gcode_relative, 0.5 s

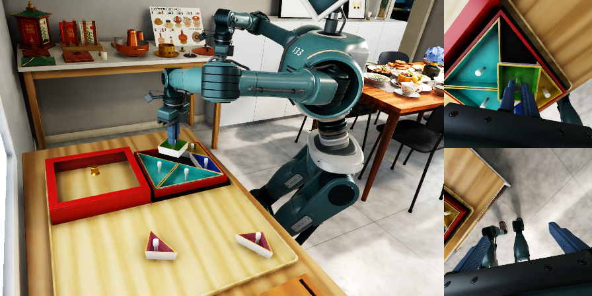R 373 -185 236, 0 0 -100, 0 -100 0, 110. L 479 144 98, 0 0 -100, -37 -93 0, 12. Base. Camera 255 1090 617, 6 -87 -49, -99 -11 8

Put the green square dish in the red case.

T2 G91 G1 X-0.2 Y-0.9 Z-30.0 A0.2 B-0.5 C0.2 S0.0
